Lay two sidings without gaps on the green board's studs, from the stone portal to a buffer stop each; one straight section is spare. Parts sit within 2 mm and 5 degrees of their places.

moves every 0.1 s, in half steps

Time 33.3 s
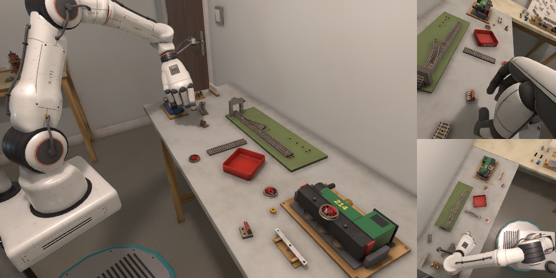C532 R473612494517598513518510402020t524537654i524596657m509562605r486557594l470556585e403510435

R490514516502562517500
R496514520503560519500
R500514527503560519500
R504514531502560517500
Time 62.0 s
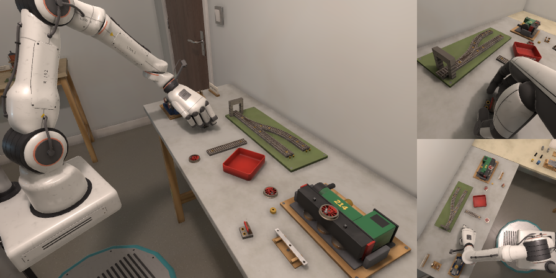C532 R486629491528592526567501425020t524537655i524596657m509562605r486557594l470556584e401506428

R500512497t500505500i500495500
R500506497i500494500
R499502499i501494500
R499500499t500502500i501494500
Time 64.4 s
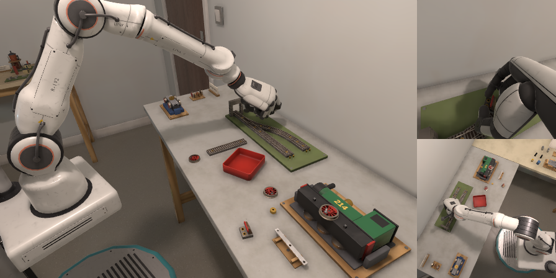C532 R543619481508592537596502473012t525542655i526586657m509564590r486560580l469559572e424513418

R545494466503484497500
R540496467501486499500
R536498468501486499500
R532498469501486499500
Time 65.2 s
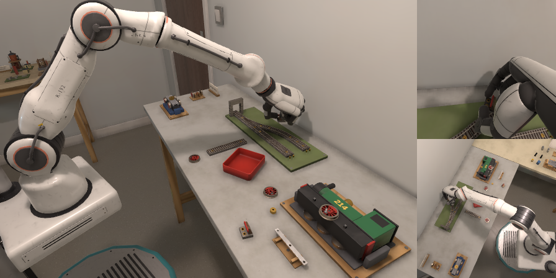C532 R559618466500592539600502496012t525542655i526586657m509564590r486560580l469559572e435519410

R535498445501478499500
R535500431501474499500
R536504420501470499500
R534508406503466500500
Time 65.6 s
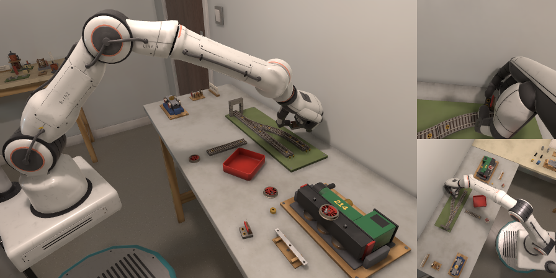C532 R566619452493592538599501516012t525542655i526586657m509564590r486560580l469559572e444525403

R530512401503466500500
R524518409501470499500
R514520429501476499500
R504520456500486500500
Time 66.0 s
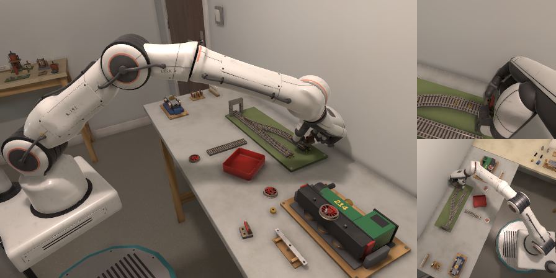C532 R572623433484592536593501538012t525542655i526586657m509564590r486560580l469559572e454537393

R500518479500494500500
R498510494
R499502499500500500500
hold
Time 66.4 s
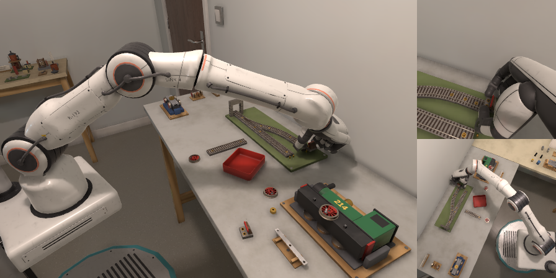C532 R572625430483592536591501540012t525542655i526586657m509564590r486560580l469559572e455540391

hold
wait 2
R496496501
hold
R496496501
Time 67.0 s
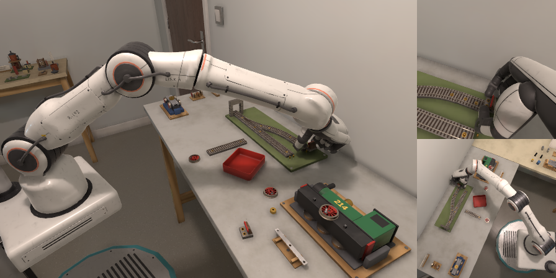C532 R572625430483592536592501540012t525542655i526586657m509564590r486560580l469559572e455540391

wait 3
R497498500
R496500498
R496504498
R497506500
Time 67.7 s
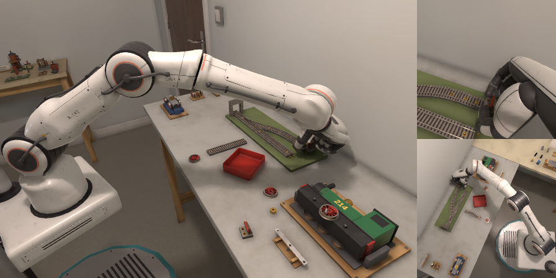C532 R571626430483592536592501540012t525542655i526586657m509564590r486560580l469559572e455540391

R497506500
R497506500
R497506500
R497506500
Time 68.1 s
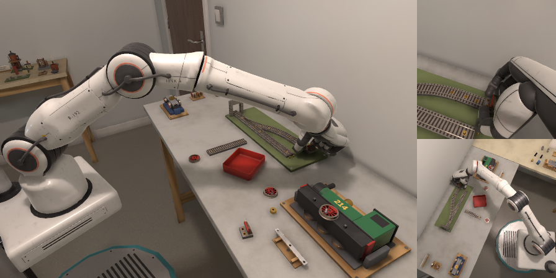C532 R571628430483592536592501540012t525542655i526586657m509564590r486560580l469559572e456540391

R497506500
R497506500
R497504500
hold
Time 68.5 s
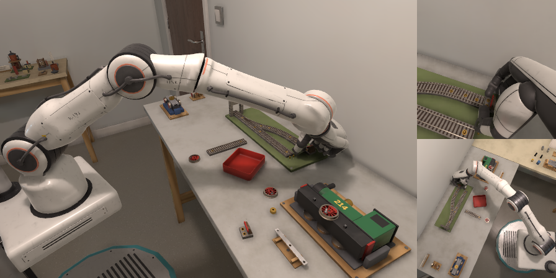C532 R571629430483592536592501540012t525542655i526586657m509564590r486560580l469559572e456541391

hold
Rt501508497i501492496
Rt500500501i500499500
Rt500499500i500501500
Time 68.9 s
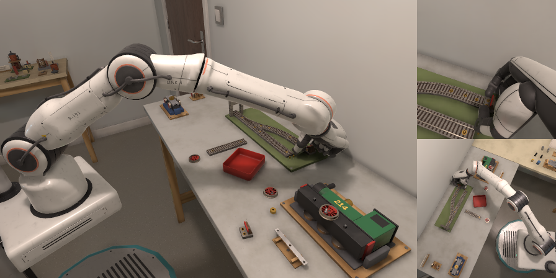C532 R571629430483592536592501540012t525542655i526587657m509564590r486560580l469559572e456541391

Rt500498500i500502500
Rt500497500i500503500
Ri500503500
Rt499500500i499504500m500499503r500499502l500499502
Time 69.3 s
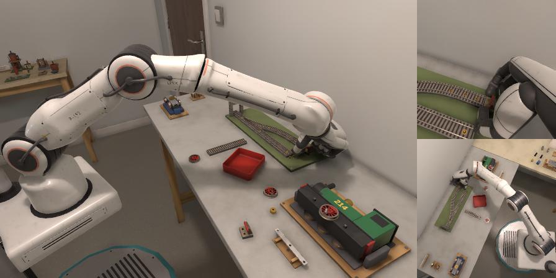C532 R571630430483592536592502540016t526539655i526589657m509564590r486560580l469559572e456541391

R497494500t499502500m500499508r500499505l500499504
R497494500i499501499m500499508r500499505l500498504
R497494500m500500509r500498509l501498508
Rm500499508
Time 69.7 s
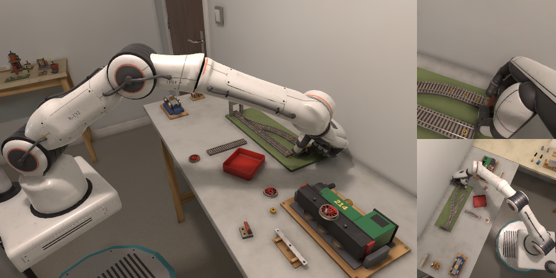C532 R571629430483592536592501540015t525541655i525592656m509563599r486558586l469557578e456541391

Rr500499507l501499506
Rm500500503r500500503
Rr500500502
R497488500t499496500i499504500m500500501
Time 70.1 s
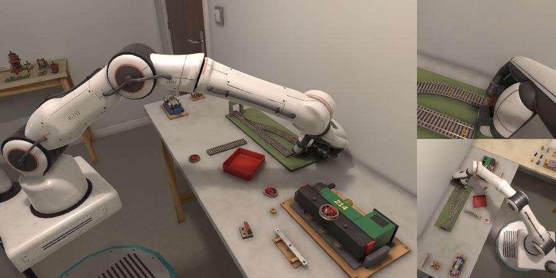C532 R571629430483592536592501540014t525541655i525592656m509562605r486557593l470556584e456541391

R497474500
R485458495500494497500
R460448482499482496500
R435450469496470490500
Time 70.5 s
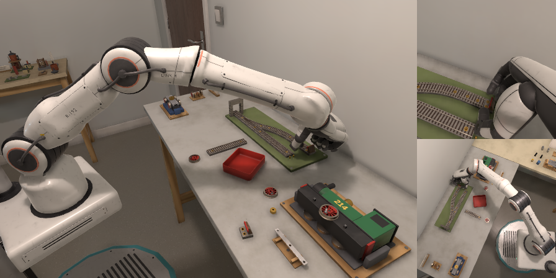C532 R568622428482592535589500545020t524537655i524596656m509562605r486557593l470556584e453536390

R415462461495460486500
R402476459495454483500
R395484454494452481500
R390488451494448484500
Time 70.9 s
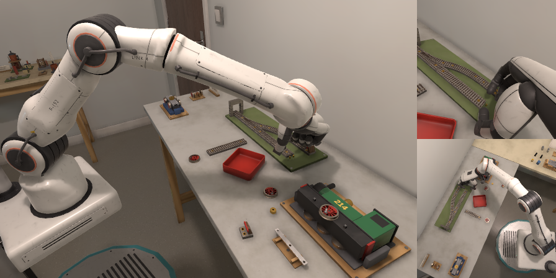C532 R548616419487596525570491571020t524537655i524596656m509562605r486557593l470556584e442523386

R387490451495446488500
R388494449496446496500
R388498449498446504500
R390502448499444511500
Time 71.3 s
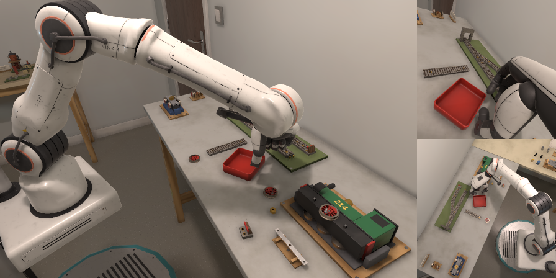C532 R525615408486598517537490592020t524537655i524596656m509562605r486557593l470556584e434516382

R390506448502444517500
R394508450504446523500
R401514451504448526500
R415520458501454523500
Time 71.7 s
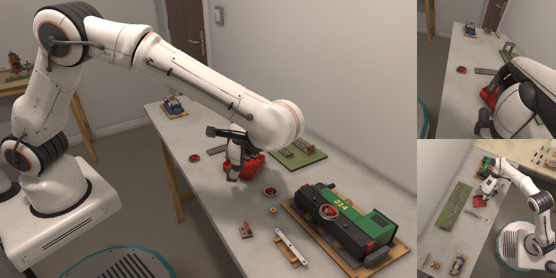C532 R501617396470595510500490599020t524537655i524596656m509562605r486557593l470556584e435518379

R431522467502464517500
R450522480501474513500
R471524488501486510500
R488516495500494506500
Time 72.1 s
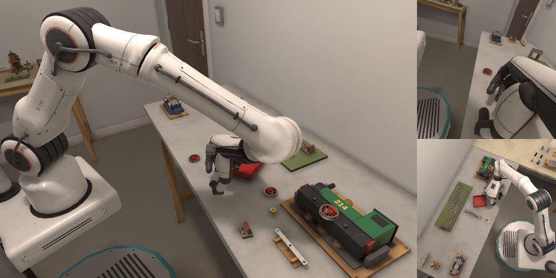C532 R490622391462592505482488598020t524537655i524596656m509562605r486557593l470556584e438520378

hold
hold
hold
hold
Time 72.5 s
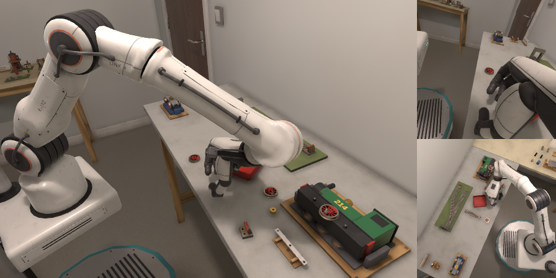C532 R490623391461592504481488597020t524537655i524596656m509562605r486557593l470556584e438521378

R497500503
R499504501
hold
hold
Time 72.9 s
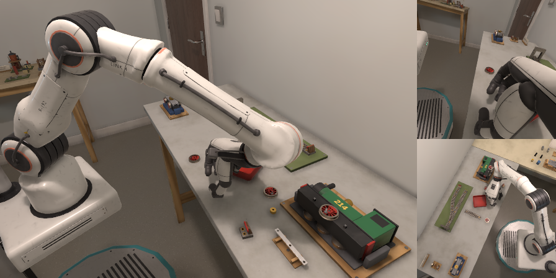C532 R490624391461592504481488597020t524537655i524596656m509562605r486557593l470556584e439521378

hold
B499498500
B496489500
B491476500
B486462500
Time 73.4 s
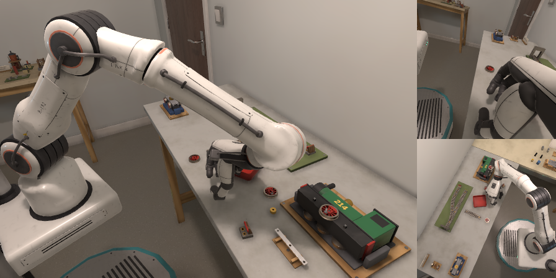C532 R492624387461592503481488597020t524537655i524596656m509562605r486557593l470556584e441521374

B483452500
B481446500
B481446500
B481449500
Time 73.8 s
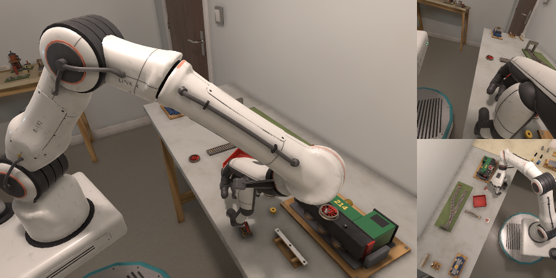C532 R502624364461592504481488597020t524537655i524596656m509562605r486557593l470556584e450521352

B484456500
B488466500
B493480500
hold
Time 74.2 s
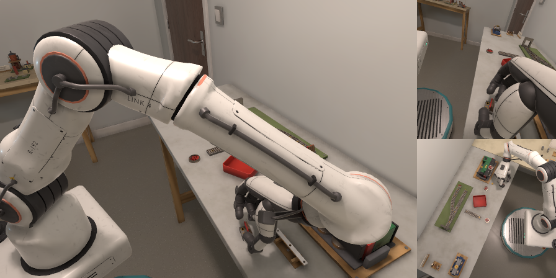C532 R508624349461592504481487597020t524537655i524596656m509562605r486557593l470556584e457521337

hold
hold
hold
R499500499
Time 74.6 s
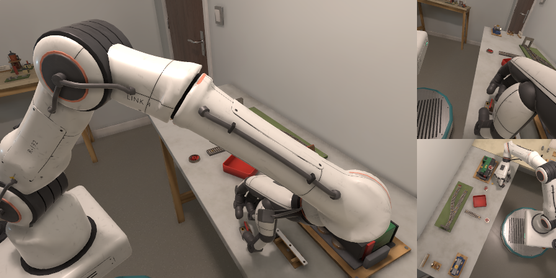C532 R508624350461592504481488597020t524537655i524596656m509562605r486557593l470556584e457521338

hold
hold
R496506511
R495516518500498500500
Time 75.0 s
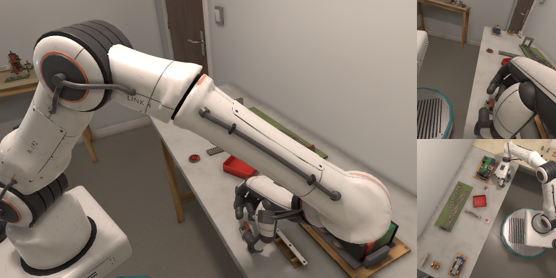C532 R508624350461592504481488597020t524537655i524596656m509562605r486557593l470556584e457521338

R495522518
R496522511
R496520504
R497518500t501506500i501497500
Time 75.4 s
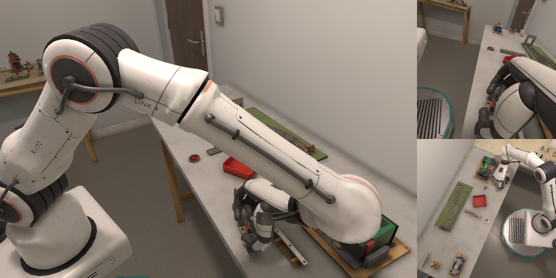C532 R507629353460592503480488597020t524537655i524596656m509562605r486557593l470556584e459523338

R497514500t501508500i501495500
R499508501
Rt500502500i500495500
Ri500495500
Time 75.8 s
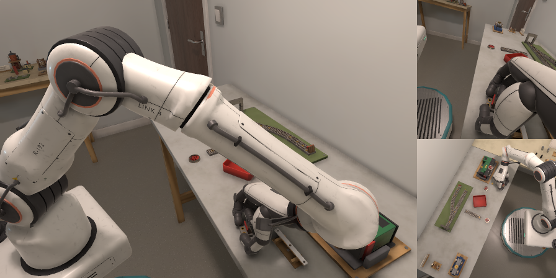C532 R507632353460592504480488597010t525545655i525591657m509562605r486557593l470556584e460524338

Rt499500500i500495500
Rt500502500i501495500
Rt500504500i501495500
Rt500504500i500495500
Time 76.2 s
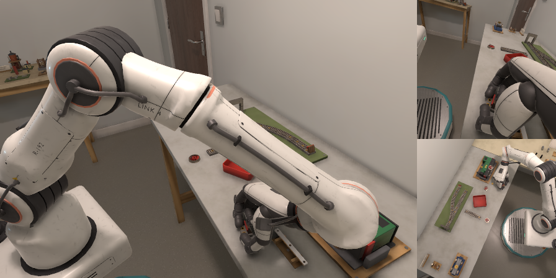C532 R507632353461592504480488597005t524546655i526584657m509562605r486557593l470556584e459523338

Rt500504500i500495500
Rt500504500i500495500
Ri501495500
Rt500499500i501495500
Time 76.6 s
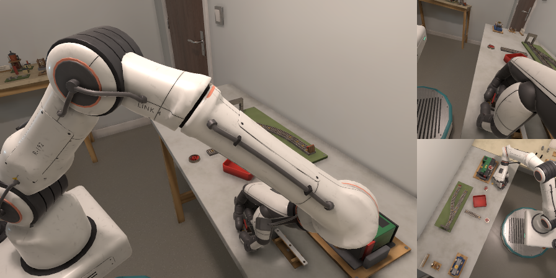C532 R507631353461592504480488597000t524550655i526579657m509561605r486557593l470556584e459523338

Rt500500499i500499499
Rt500505498i500496498m500500498r500500499l500500499
Rt501510496i501493496m500499495r500500496l501500496
Rt501511495i502491495r500500496l501501496
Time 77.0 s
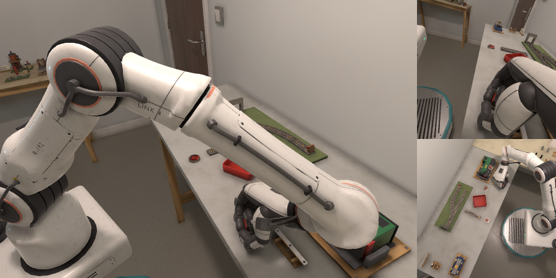C532 R507632353461592504480488597000t525555653i527574655m509561603r486557592l470556583e459523338

Rt500500502i500501502m500501503r500500502l500500502
Rt500502502i500501502
Ri499501502
R497500500t500497501i499506500
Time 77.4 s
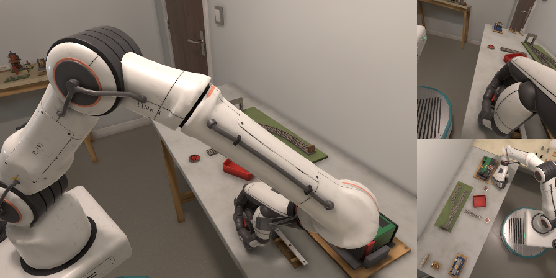C532 R507631353461592504480488597000t525557654i527575657m509562605r486557594l469556584e459523338

Rt499489501i498511500
Rt499481502i498515500
Rt499480501i498516500
Rt500489501
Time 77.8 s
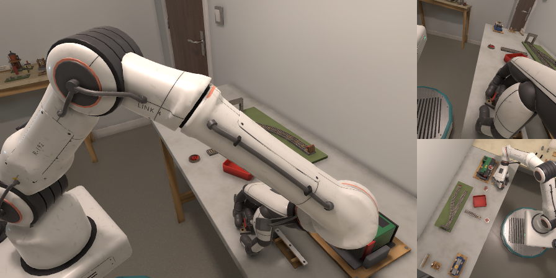C532 R507632353461592504480488597016t524539656i525591657m509562605r486557594l469556585e459523338

Rt500498499
hold
hold
hold
R497492500
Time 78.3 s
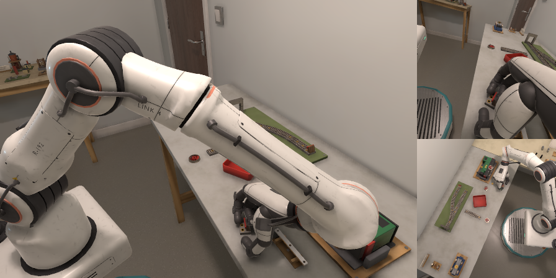C532 R507631353461592504480488597021t524537655i524596657m509562605r486557594l469556585e459523338

R497486500
R499484501
R499486501
R499486501
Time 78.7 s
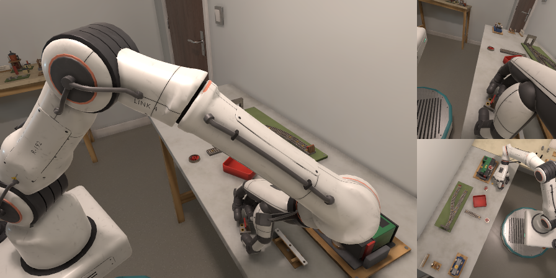C532 R507629353461592503480488597021t524537655i524596657m509562605r486557594l469556585e458522339

R497486500
R497490500
hold
hold
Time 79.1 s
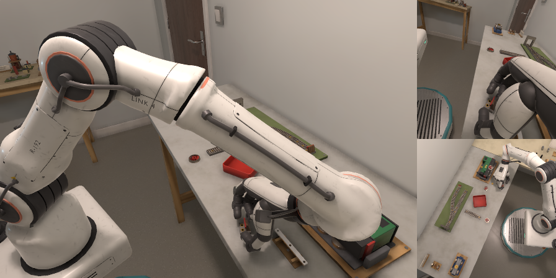C532 R507627353461592503480488597021t524537655i524596657m509562605r486557594l469556585e458522339

R499506511500516500500
R497512521500530500500
R495514515500524500500
R497514505500512500500t500506500i500497500
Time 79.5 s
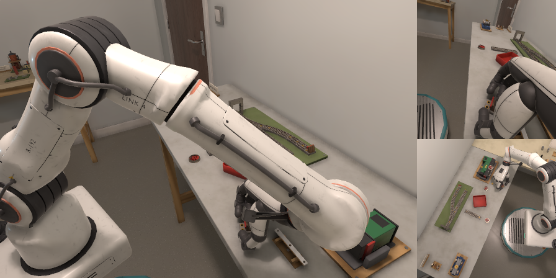C532 R507630356461592509495488599020t524537655i524596657m509562605r486557594l469556585e456520338

R499512501t501508500i501495500
R499508501i501495500
Rt500502500i500495500
Ri500495500
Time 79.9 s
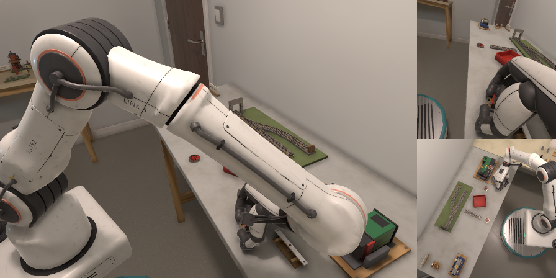C532 R507632356461592510496488599010t524544655i525590657m509562605r486557594l469556585e456521338

Ri501495500
Rt500502500i501495500
Rt500504500i500495500
Rt500504500i500495500
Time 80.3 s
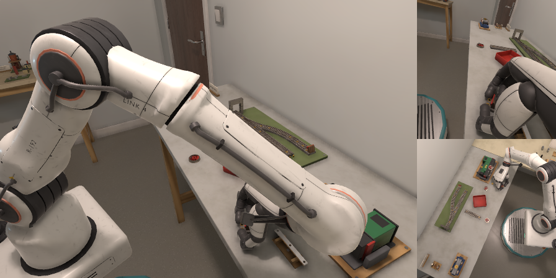C532 R507631356461592510496488599005t524547655i525584657m509562605r486557594l469556585e456520338

Rt500504500i500495500
Rt500504500i501495500
Rt500504500i501495500
Rt500504499i500495500
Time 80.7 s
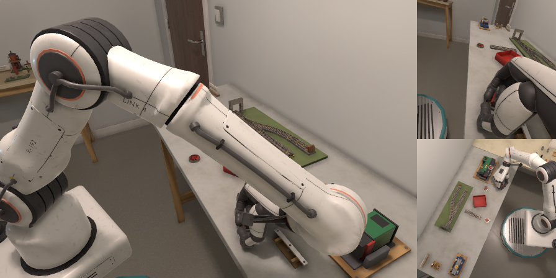C532 R507631356461592510496488599000t524551655i526578657m509562605r486557594l469556585e456520338

Rt500505499i500495500
Rt500500499i500499499
Rt501504497i501496497m499500498r500500498l501500498
Rt501510496i502491495m500499495r500500496l501501496
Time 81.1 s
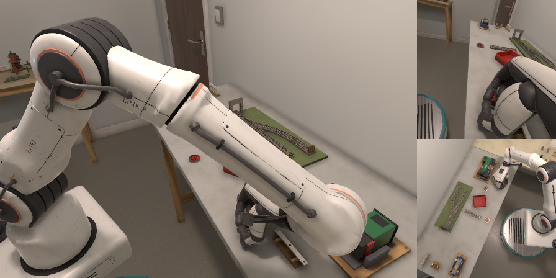C532 R507631356461592510496488599000t525555653i527574655m509562604r486557593l470556583e456520338

Rt502514494i503487493r500500496
Rt502511495i502490495m500500495r500500496l501501496
Rt501512494i500489494m500500495r500500496l501501497
Rt501512494i498489494m500500496r500500496l501501497
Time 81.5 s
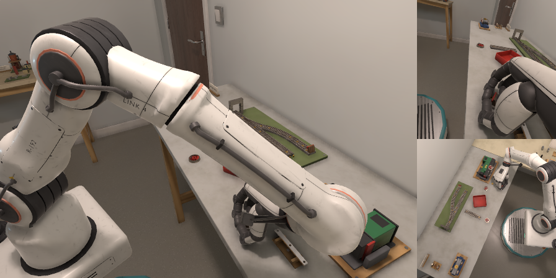C532 R507631356461592510496488599000t524557653i529572655m509562597r486557587l470557578e456520338

Rt501509495i499491494r500500498
Rt501497500i499503498m500500503r500500502l501499502
Rt501485502i498519501m500501506r499500506l501498504
Rt500481504i497523502m499501506l500498504
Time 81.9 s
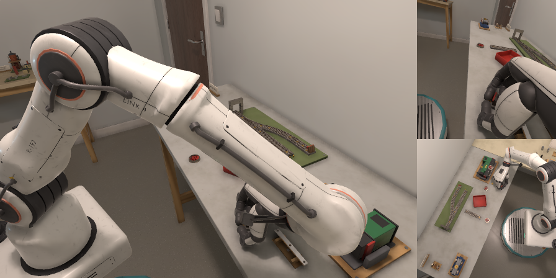C532 R507631356461592510496488599003t525549654i526584655m509562601r486557590l471556581e456520338

Rt499484504i497518502m499501505r499501504
Rt499492501r500500503l500500503
Rm500500502r500500502
Rt500500498m500499502l500500502
hold
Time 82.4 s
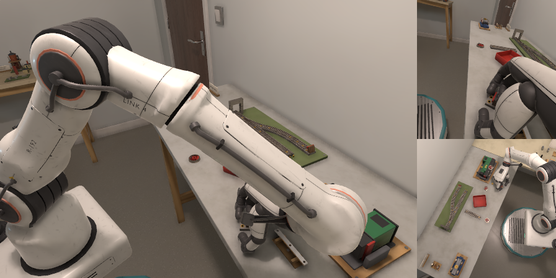C532 R507631356461592510496488599020t523537655i524596657m509562605r486557594l470555584e456520338

hold
R497496500
R497490500
R499486501
R499484501
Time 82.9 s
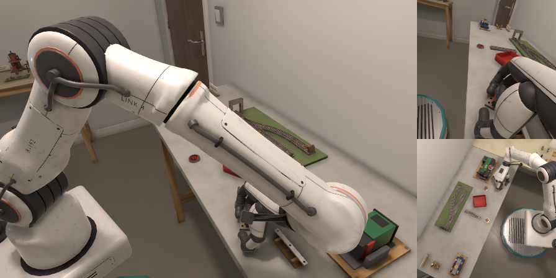C532 R507630356461592510496488599020t524538655i524596657m508561606r486557594l470555584e455520338

R499484501
R499484499
R499488499
hold
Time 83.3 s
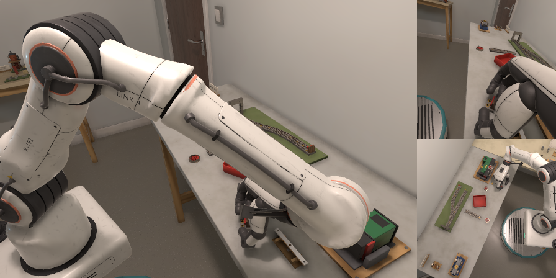C532 R507627356461592510496488599020t524538655i524596657m508561606r486557594l470555584e454519338

hold
hold
R499506511500512500500
R500512521499522499500
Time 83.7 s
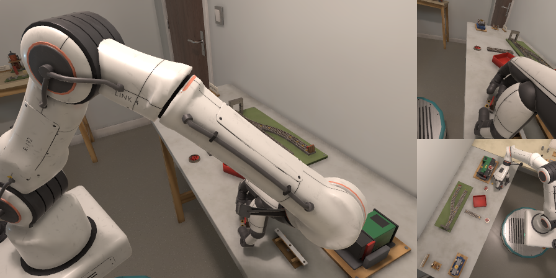C532 R507628358462592512502488599020t524538655i524596657m508561606r486557594l470555584e454518338

R499516517499516499500
R497514508501508499500t500503500i500497500
R497512503t501505500i501495500
R497508500i501495500
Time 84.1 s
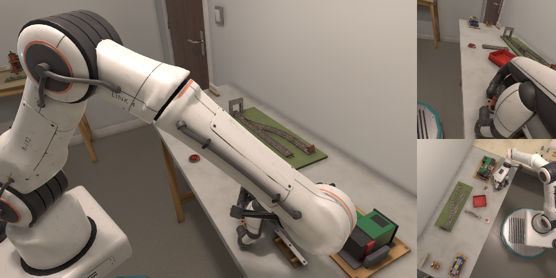C532 R507631360463592514507488599014t524541654i525593657m509561606r486557594l470555584e453518338

Ri501495500
Rt500501500i500495500
Rt500502500i500495500
Rt500502500i500495500
Rt500501499i500497498m500501500
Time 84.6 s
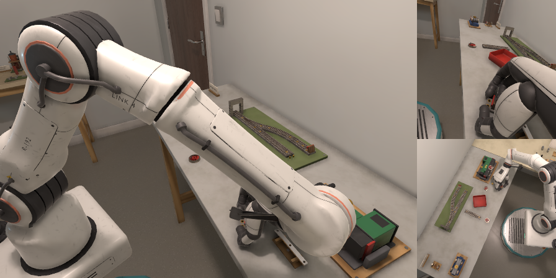C532 R507632360463592514507487599010t524543655i525588658m509561606r486557594l470555584e453518338

Rt500506497i501492496m500500497r500501497l501501498
Rt501512495i502487493m500499495r500500496l501501496
Rt502515494i503486493m500500495r500500496
R499496501t502516494i503484493m500500495r500500496l501501496
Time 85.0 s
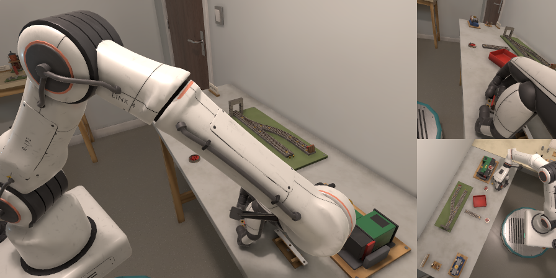C532 R507632360463592514507487599010t525542655i525587657m509561601r486557590l470556581e453518338

R498484504500502500500m500500495r500500496l501501497
R501470510500508500500t501516493m500500496r500501496l501501497
R505460533500524500500m500500496r500501496l500501497
R511458555499542501500m500500496r500501496l500501497
